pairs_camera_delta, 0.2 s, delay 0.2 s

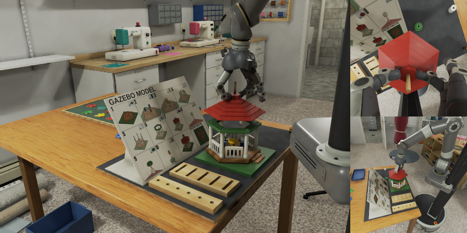R 211 -68 1057, -1 89 46, 93 -16 33, 30, tips 0 -29 157, 30 95 176, 0 25 160, -30 95 176. Base. Camera 527, -4 -94 -33

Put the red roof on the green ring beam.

position x=+0 y=+18 z=+1 rotation rx=-0.2 ry=-0.3 rz=-0.6 grip=-15 thumb thumb_x=+0 thumb_y=+12 thumb_z=-5 index index_x=+0 index_y=+0 index_z=+0 middle middle_x=+0 middle_y=-19 middle_z=-9 ring ring_x=+0 ring_y=+0 ring_z=+0 | base forward=+0 left=+0 turn_left=+0.0
